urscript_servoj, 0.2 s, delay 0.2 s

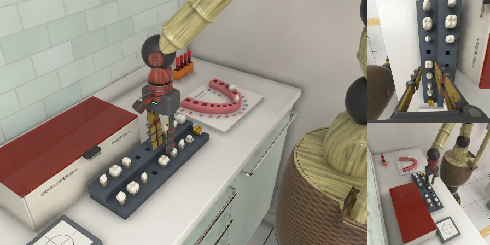R joints -27 9 29 99 0 43 118, 495 239 106, 0 -1 -100, 100 -2 0, 36. Torso joints 260. Camera 30 828 710, 45 -68 -58, -83 -56 0
servoj([-0.4736, 0.1598, 0.5071, 1.7291, -0.0059, 0.7443, 2.0641])
rq_move(186)
set_torso([0.260])

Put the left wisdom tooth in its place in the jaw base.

servoj([-0.4716, 0.1624, 0.5120, 1.7301, 0.0030, 0.7314, 2.0567])
